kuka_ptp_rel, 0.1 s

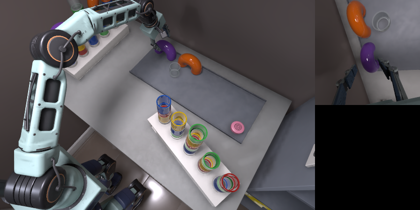R joints -28 57 -35 60 30 48 89, 768 130 132, 39 -2 -92, -92 2 -39, 73. Torso joints 390. Base. Camera 223 -290 827, 32 29 -90, 60 -80 -5

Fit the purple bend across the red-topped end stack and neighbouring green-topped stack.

PTP_REL {A1 -0.09, A2 1.24, A3 -0.50, A4 -0.56, A5 1.03, A6 -0.49, A7 -0.45}
SET_torso({t1 0.8})
